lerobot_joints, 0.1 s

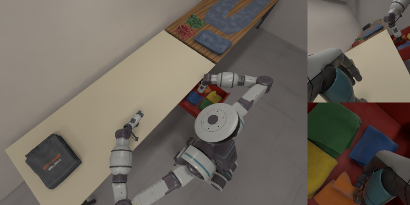R joints 124 102 -112 126 70 -69 -61, 416 -586 705, 6 -65 -76, 6 76 -65, 2, tips 21 48 152, 30 70 154, 6 70 153. L joints 131 77 -97 123 127 -38 -45, 606 189 936, 12 -35 -93, -29 88 -37, 44, tips 21 -25 153, 30 -90 154, 6 -90 154. Torso joints 303. Base. Camera 249 443 2178, 27 -33 -90, -74 -68 2
{"right_j1.pos": 124.2, "right_j2.pos": 101.8, "right_j3.pos": -111.9, "right_j4.pos": 126.4, "right_j5.pos": 70.3, "right_j6.pos": -69.0, "right_j7.pos": -60.8, "right_grip.pos": 2, "right_thumb_x.pos": 21.4, "right_thumb_y.pos": 47.6, "right_thumb_z.pos": 152.3, "right_index_x.pos": 29.5, "right_index_y.pos": 70.3, "right_index_z.pos": 153.8, "right_middle_x.pos": 5.7, "right_middle_y.pos": 69.5, "right_middle_z.pos": 153.3, "left_j1.pos": 130.6, "left_j2.pos": 77.0, "left_j3.pos": -97.4, "left_j4.pos": 123.4, "left_j5.pos": 127.0, "left_j6.pos": -37.6, "left_j7.pos": -44.8, "left_grip.pos": 37, "left_thumb_x.pos": 21.2, "left_thumb_y.pos": -25.5, "left_thumb_z.pos": 153.4, "left_index_x.pos": 29.5, "left_index_y.pos": -90.3, "left_index_z.pos": 154.4, "left_middle_x.pos": 6.2, "left_middle_y.pos": -89.9, "left_middle_z.pos": 154.3, "t1.pos": 302.7, "forward.pos": 0.0, "left.pos": 0.0, "turn_left.pos": 0.0}

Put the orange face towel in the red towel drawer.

{"right_j1.pos": 123.4, "right_j2.pos": 101.4, "right_j3.pos": -112.7, "right_j4.pos": 126.1, "right_j5.pos": 71.3, "right_j6.pos": -66.2, "right_j7.pos": -61.2, "right_grip.pos": 0, "right_thumb_x.pos": 22.6, "right_thumb_y.pos": 56.5, "right_thumb_z.pos": 149.4, "right_index_x.pos": 29.6, "right_index_y.pos": 64.7, "right_index_z.pos": 151.8, "right_middle_x.pos": 5.7, "right_middle_y.pos": 68.0, "right_middle_z.pos": 152.7, "left_j1.pos": 130.6, "left_j2.pos": 77.0, "left_j3.pos": -97.4, "left_j4.pos": 123.4, "left_j5.pos": 127.0, "left_j6.pos": -37.6, "left_j7.pos": -44.9, "left_grip.pos": 37, "left_thumb_x.pos": 21.5, "left_thumb_y.pos": -25.1, "left_thumb_z.pos": 153.5, "left_index_x.pos": 29.5, "left_index_y.pos": -90.5, "left_index_z.pos": 154.5, "left_middle_x.pos": 6.1, "left_middle_y.pos": -90.1, "left_middle_z.pos": 153.8, "t1.pos": 302.7, "forward.pos": -0.1, "left.pos": -0.1, "turn_left.pos": 0.0}
